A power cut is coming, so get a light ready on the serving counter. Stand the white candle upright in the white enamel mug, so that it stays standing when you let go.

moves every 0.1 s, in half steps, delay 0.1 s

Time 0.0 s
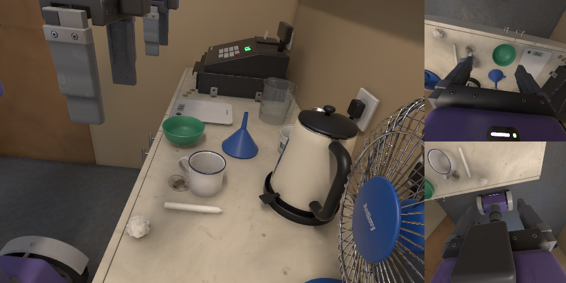C532 R473530318500600500496500400094e408442293 L470537407500600500504500600094e405441410

hold
R500504500 L500504500
R500514500e500514500 L500514500e500514500
R500528500e500530500 L500528500e500530500
R500542500e500542500 L500542500e500540500
R501550498e502544501 L500550500e503544499
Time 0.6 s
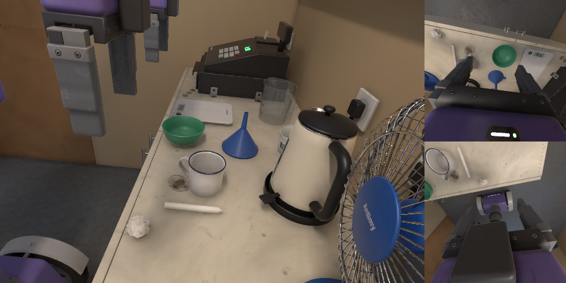C532 R473535318500600500496500400094e408448293 L470543407500600500504500600094e405446410

R500552500e502544501 L500552500e504546500
R500546500e502542501 L500546500e502544501
R500540500e500542500 L500540500e500540500
R500540500e500542500 L500540500e500540500
R500540500e500542500 L500540500e500542500
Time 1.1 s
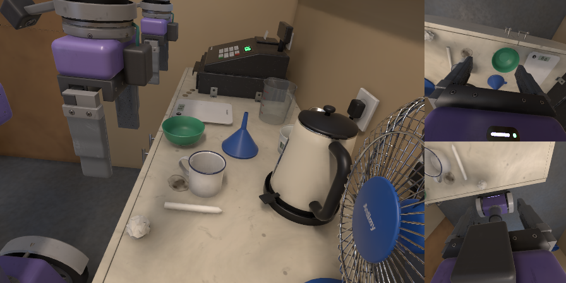C532 R473548318500600500496500400094e409459293 L470555407500600500504500600094e406458410

R500542500e500542500 L500542500e500542500
R500540500e500542500 L500540500e500542500
R500540500e500542500 L500540500e500542500
R500542500e500542500 L500542500e500542500
R500540500e500542500 L500540500e500540500
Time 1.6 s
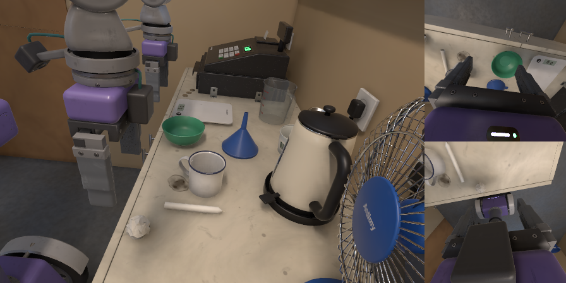C532 R473559318500600500496500400094e409471293 L470566407500600500504500600094e406469410

R500530500e497538498 L500530500e496538500
R500516500e496526500 L500516500e496526500
hold
hold
hold
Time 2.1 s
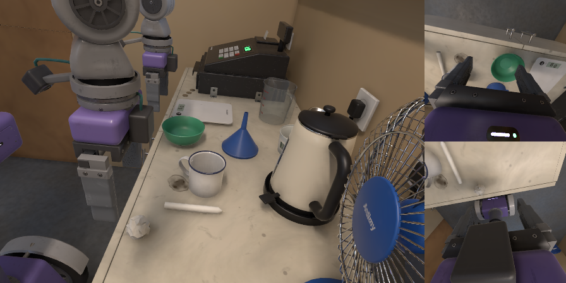C532 R473563318500600500496500400094e408476293 L470570407500600500504500600094e405475410

hold
hold
L510496487500512500500
L518490471500528500500
L530484455500548500500
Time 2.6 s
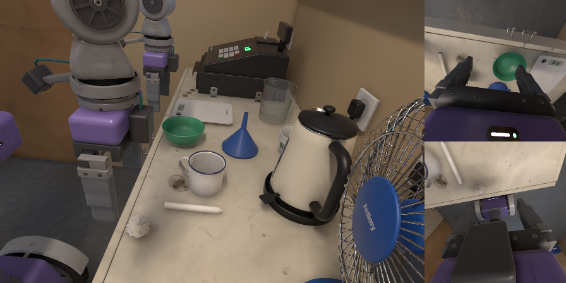C532 R473563318500600500496500400094e408476293 L472569404500600500513500599094e406475409

L538482445502566501500
L541484440502576501500
L539486439501580503460
L540490442501584503460
L539494444500584500460
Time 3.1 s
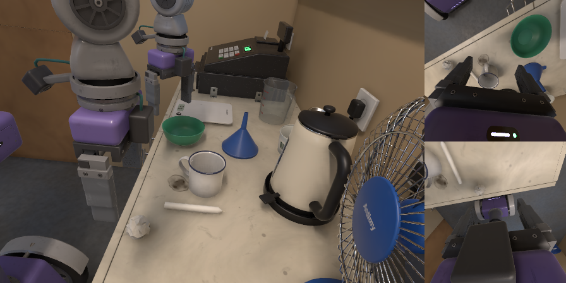C532 R473563318500600500496500400094e408476293 L482565389498600501574500567094e414481404

L537496447500584500500
L534498448502584501460
L534502448503584499460
L533504450501586498500
L534506452500586500500
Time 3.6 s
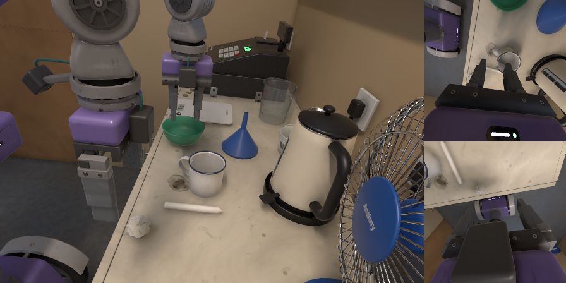C532 R473563318500600500496500400094e408476293 L491565375500600503600500495028e423490398

L533508454500586500500
L534512452501586498500
L531514453501586498500
L530518455501584498500
L529522457501584498500
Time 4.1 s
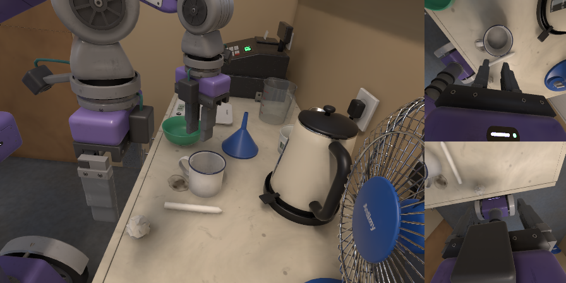C532 R473563318500600500496500400094e408476293 L500568362502600502566500425028e430501390

L530530455501586498500
L529538457501584498500
L527552460499574497500
L523560467499562497500
L515556478501536498500
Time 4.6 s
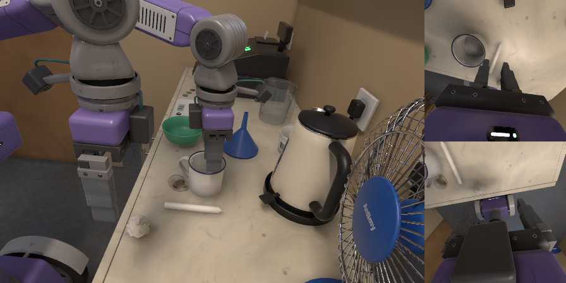C532 R473563318500600500496500400094e408476293 L507580352505600500501500400028e435515381

L509542489
L502522497498502499500
L500508500
hold
hold
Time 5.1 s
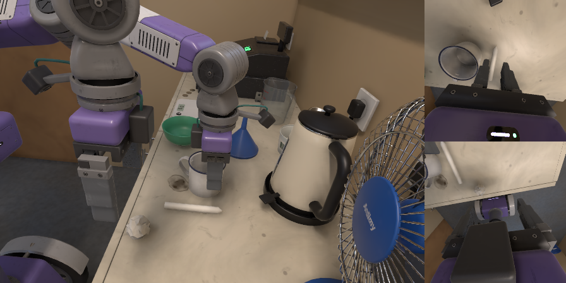C532 R473563318500600500496500400094e408476293 L508586350505600499495500400028e436519379

hold
L502516501
L502534501
L501554503
L500566500
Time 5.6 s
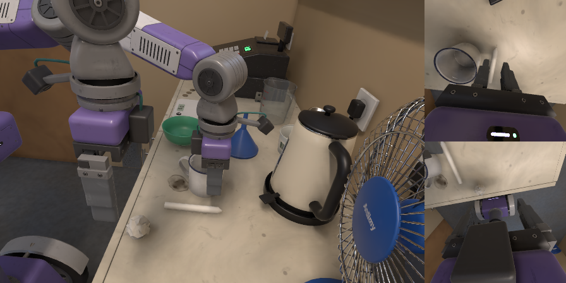C532 R473563318500600500496500400094e408476293 L508592350505600499496499400028e437522379

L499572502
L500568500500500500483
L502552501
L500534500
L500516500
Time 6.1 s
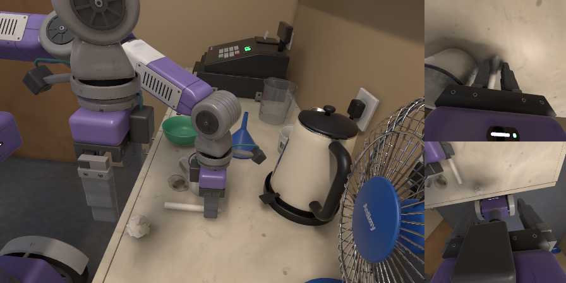C532 R473563318500600500496500400094e408476293 L508607350505600499496500400028e438530378

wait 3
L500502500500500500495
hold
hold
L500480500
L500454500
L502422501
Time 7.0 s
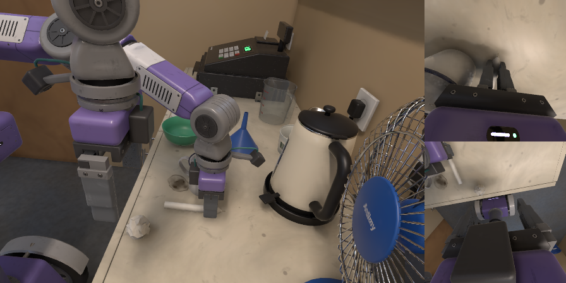C532 R473563318500600500496500400094e408476293 L508606350505600499496500400015e438528379

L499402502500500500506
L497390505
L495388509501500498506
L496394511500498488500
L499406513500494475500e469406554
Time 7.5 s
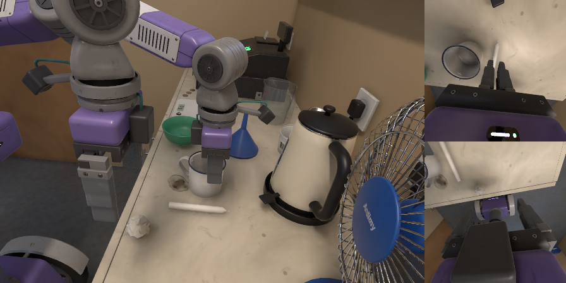C532 R473563318500600500496500400094e408476293 L508581352506600499496500400011e436515381

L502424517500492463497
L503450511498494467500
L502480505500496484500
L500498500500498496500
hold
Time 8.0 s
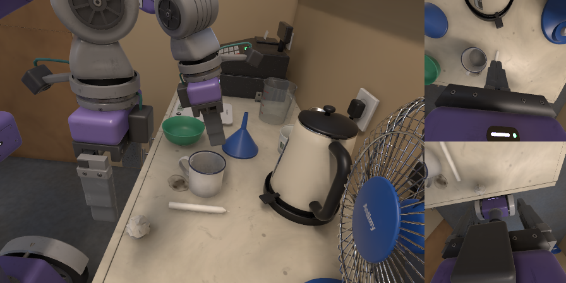C532 R473563318500600500496500400094e408476293 L508565354530595501501500400000e427495392

hold
L503516495501502507528
L508534491499502513500
L512550486500504521500
L512558486500506525500
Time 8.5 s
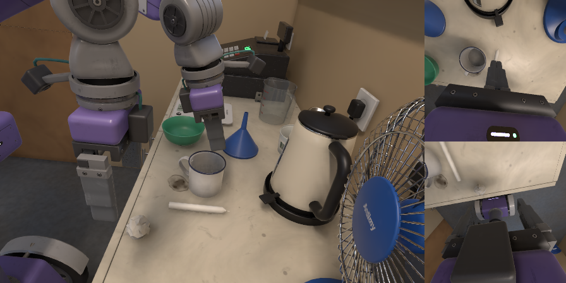C532 R473563318500600500496500400094e408476293 L509569353524597500500500400000e431503388

L510566487501506523500
L505566491501504519500
L502554497501502510500
L501538498501500503500
L502520501
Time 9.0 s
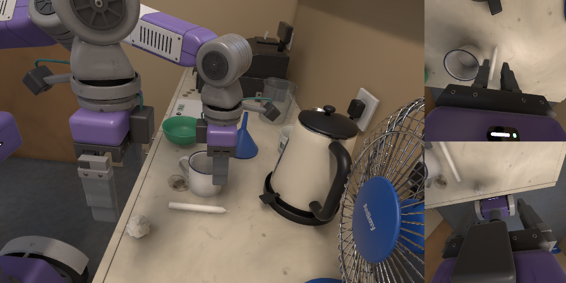C532 R473563318500600500496500400094e408476293 L511585351507600500496500400028e437521378

L502508501500500500500
hold
hold
hold
L500514500
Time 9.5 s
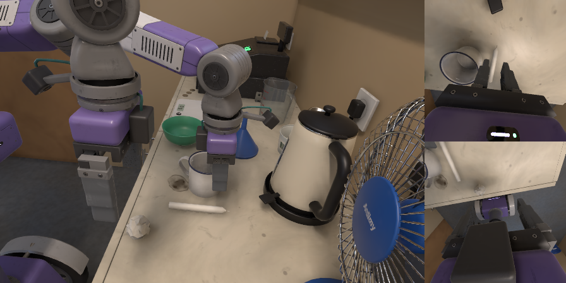C532 R473563318500600500496500400094e408476293 L511587351507600500496500400028e437522377

L500530500
L500552500
L500562500
L500568500
L502564501500500500483
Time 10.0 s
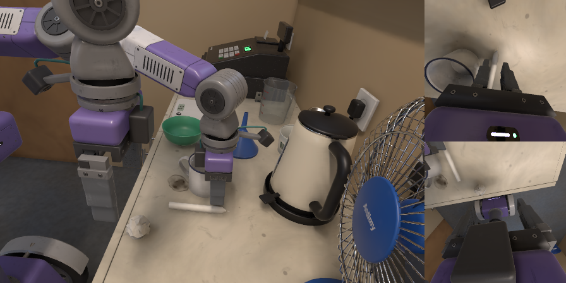C532 R473563318500600500496500400094e408476293 L511600351507600500496500400028e438529377

L500550500
L500532500
L500514500
L500510500
hold
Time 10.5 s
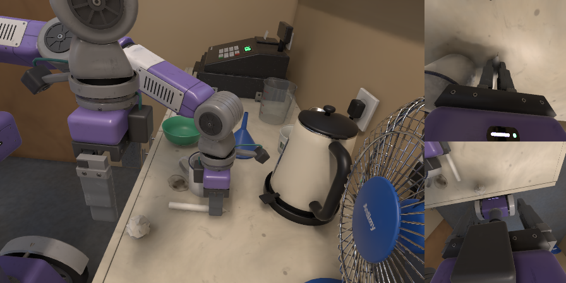C532 R473563318500600500496500400094e408476293 L511607351507600500496500400015e438534376

L500510500500500500495
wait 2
L500488500
L500462500
L499424502
L496398502
L494386506
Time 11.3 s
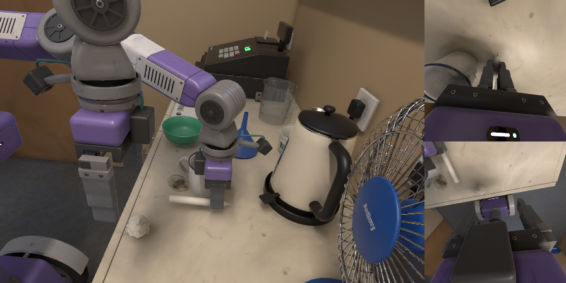C532 R473563318500600500496500400094e408476293 L511596351508600500496500400015e437524378

L493386508501500498500
L495396509500498488500
L497412510499496477500
L498428515499492465500e459400564
L500440516499490458500e450404559
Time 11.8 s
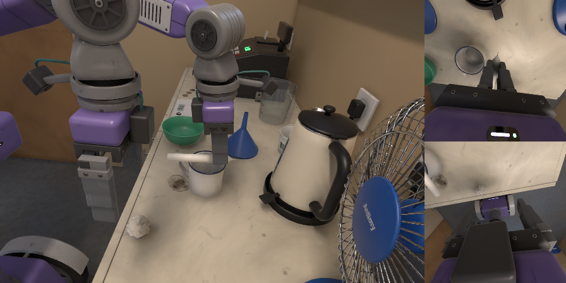C532 R473563318500600500496500400094e408476293 L510571353517599500498500400015e433506385

L501450514501490450500e441408543
L501456514504490445500
L498464512502492448500
L498472512502492455500
L498480512504492461500
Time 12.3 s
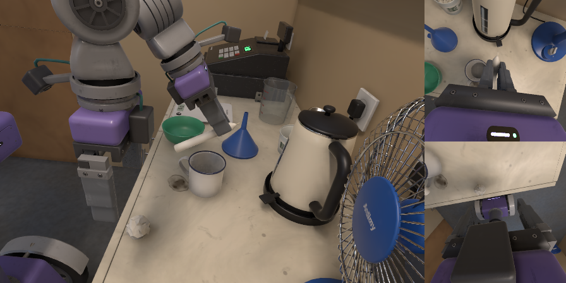C532 R473563318500600500496500400094e408476293 L510557358562578505508500400015e416480393

L499484511505492464500
L499486511504492465500
L498488512505492464500
L498488515506492457500
L496488516507490451500
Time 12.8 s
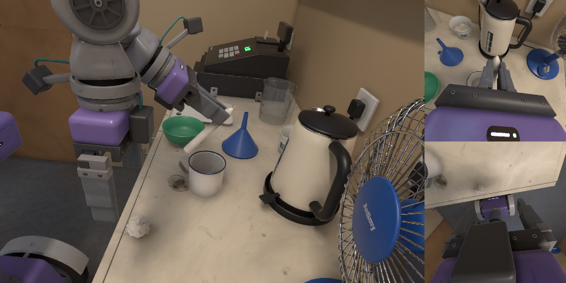C532 R473563318500600500496500400094e408476293 L509553361584553513515501401015e412476388

L492492518508490445500
L487498523510490441500
L484512528511490444500
L479524529512490450500
L478532527508492465500
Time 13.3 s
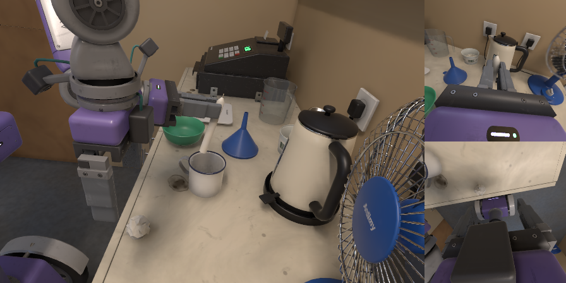C532 R473563318500600500496500400094e408476293 L506553367597506524524500403015e422488381

L484532521504496481500
L490520513
L497508505501498498500
hold
hold
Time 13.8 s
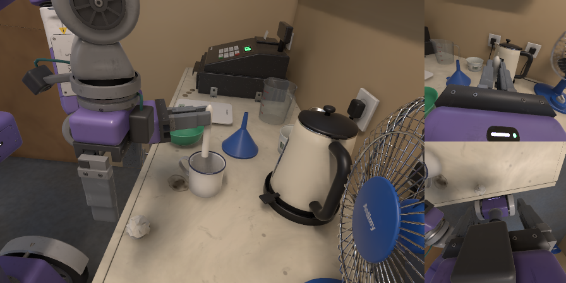C532 R473563318500600500496500400094e408476293 L503558371596493526526500404015e426494379

L502518501e510516503
L501538503e519534499
L499562502e524550482
L500574500e522556464
L501572498e517556457
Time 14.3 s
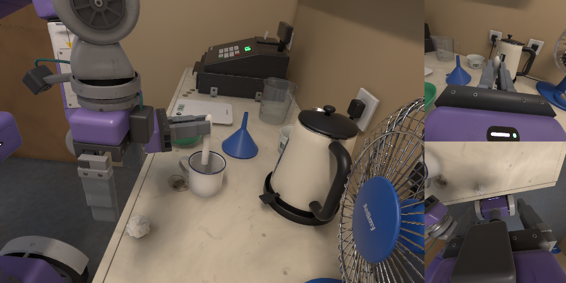C532 R473563318500600500496500400094e408476293 L503568371596493527527500404015e431504376

L501560498e510546458
L498544499e506536469
L497530501e505526482
L499522502e502518488
L502514501e501512487
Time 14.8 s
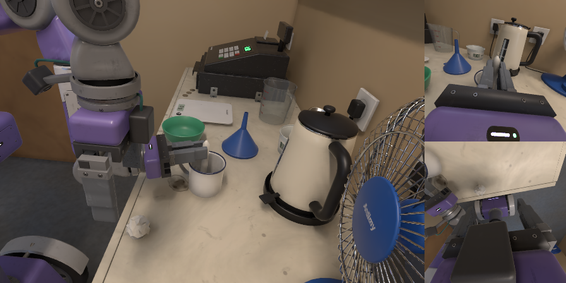C532 R473563318500600500496500400094e408476293 L503581371596493527527500404015e433513368

L500508500
hold
hold
hold
L500506500501500503535
hold
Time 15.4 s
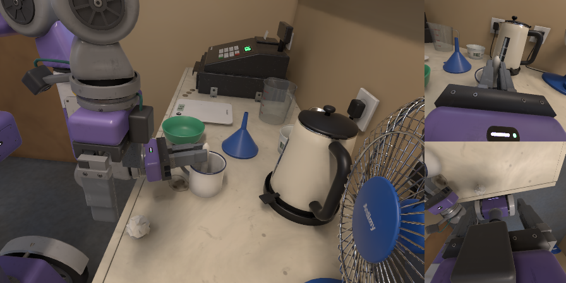C532 R473563318500600500496500400094e408476293 L503582371596492527527500404015e433514367

hold
L500504500
L500500500500500500500
hold
L498498499500500500530
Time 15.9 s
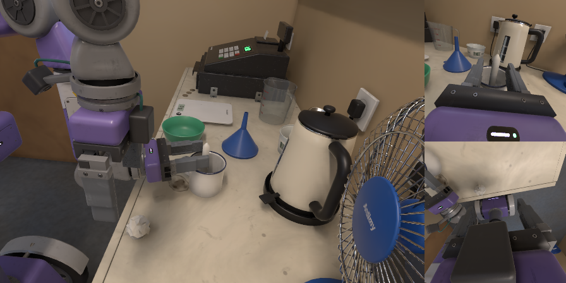C532 R473563318500600500496500400094e408476293 L503582371596493527527500404050e433514367

L487490495
L471480490e486476480
L452468487e476462466
L440456484
L436452482e470450476
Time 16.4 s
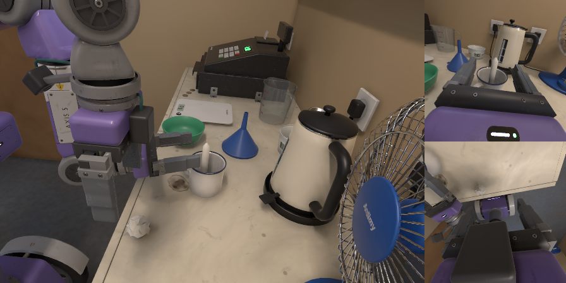C532 R473563318500600500496500400094e408476293 L493576368596493526526500404080e428506362

L440458484e466454467
L452468487e469466469
L466478490e481480485
L484490496
hold
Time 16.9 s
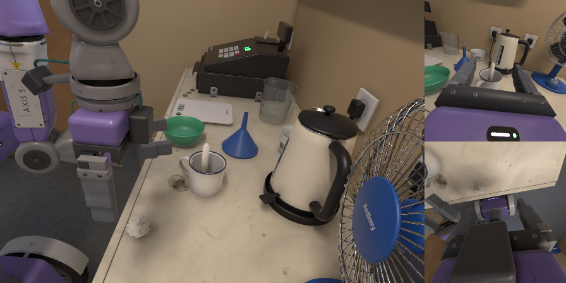C532 R473563318500600500496500400094e408476293 L482568365596493526527500404080e422498357

hold
hold
hold
hold
hold
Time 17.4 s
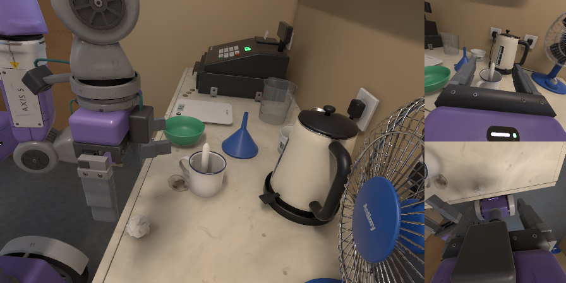C532 R473563318500600500496500400094e408476293 L482568365596493527527500404080e422498357

hold
hold
hold
hold
hold
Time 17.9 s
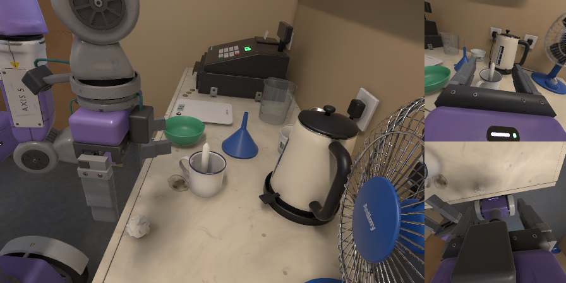C532 R473563318500600500496500400094e408476293 L482568365596493527527500404080e422498357

done
